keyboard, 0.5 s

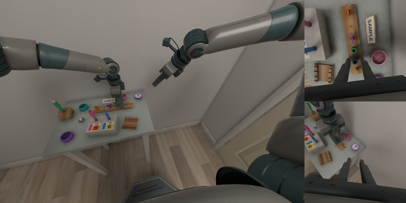R 27 327 461, -46 83 33, 59 0 81, 32. L -202 494 456, 0 100 0, -19 0 98, 36. Base. Camera 528, 0 72 69, 100 0 0

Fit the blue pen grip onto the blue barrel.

L> a1 f1 s1 x36
